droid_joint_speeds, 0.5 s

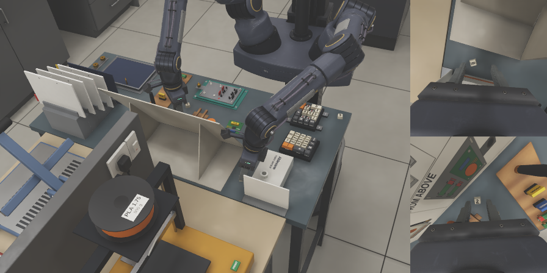R joints 11 38 -2 96 -27 45 49, 486 -306 37, 0 0 -100, -68 -74 0, 36. L joints -2 75 31 44 -39 68 -56, 655 13 38, 3 -24 -97, -99 -12 0, 58. Torso joints 541. Camera 1436 345 1106, -59 -35 -73, -40 91 -11

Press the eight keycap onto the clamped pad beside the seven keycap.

[0.00, 0.00, 0.00, 0.00, 0.00, 0.00, 0.00, 0.67, -0.01, 0.09, -0.02, -0.03, -0.01, -0.06, 0.00, 0.47, 0.000]
